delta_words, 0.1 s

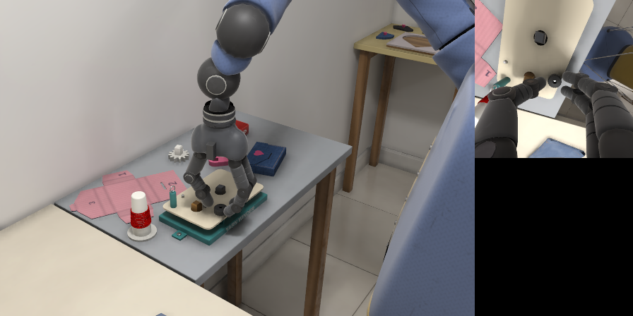R -31 583 862, 0 100 0, 94 0 -33, 28, tips 0 -26 176, 15 25 178, -15 25 178. Camera 653, 0 49 87, 100 -1 0

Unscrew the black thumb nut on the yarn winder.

R away 1 cw 25t500500500i500500500m500500500
